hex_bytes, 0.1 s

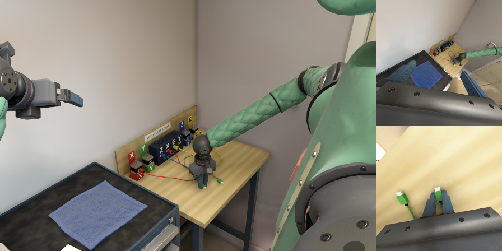R 54 874 1087, 0 100 0, -87 0 -50, 15. L -310 278 637, 8 57 82, 99 -11 -2, 110. Base. Camera 887, -1 47 88, 100 1 0

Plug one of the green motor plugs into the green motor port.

7FD7FC7E07F87FD80EFFF800800800800800800000800800800
